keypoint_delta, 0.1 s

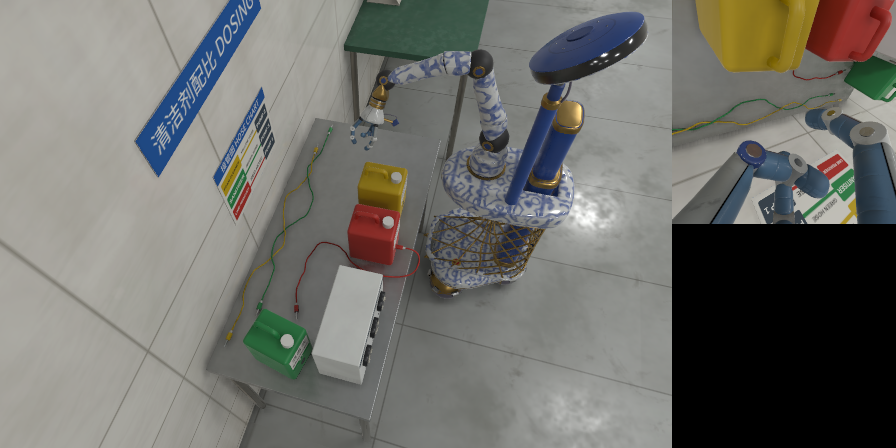R -3 1426 1247, -37 79 -49, -48 -61 -63, 45, tips 0 28 102, 28 16 147, -28 16 146. Base. Camera 2559, -6 85 53, 100 8 0

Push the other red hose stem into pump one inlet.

R500500500502503502498497497t500500500i501500499m500500500 B500502500
